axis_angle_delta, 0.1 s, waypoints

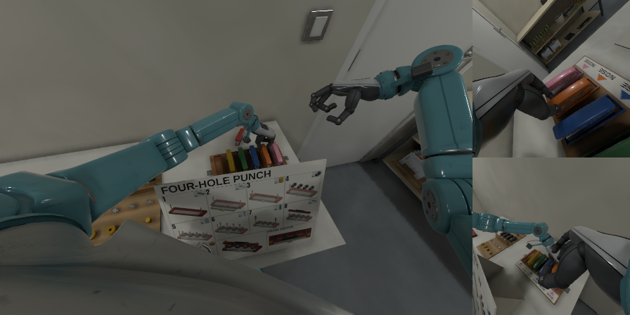R 541 -80 300, -57 42 -71, 60 80 0, 19, tips 17 23 106, 17 71 108, 6 44 74. L 604 59 49, -1 0 -100, -54 84 0, 3, tips 16 -35 124, 16 -62 125, 7 -44 63. Base. Camera 133 24 586, 56 20 -80, 33 -94 0

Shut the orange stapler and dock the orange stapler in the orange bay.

right position: 0.0 0.0 -0.1; rotation: 0.53 0.10 0.84 0.3; gripper: 1.8; thumb: 0.1 0.1 0.0; index: 0.0 0.0 -0.1; middle: 0.0 0.0 -0.1
left position: 0.1 0.2 0.0; rotation: 0.50 -0.60 0.62 0.2; gripper: 0.2; thumb: 0.0 0.1 0.0; index: 0.0 -0.1 0.0; middle: 0.0 0.0 0.0
base: 0.0 0.0 0.0
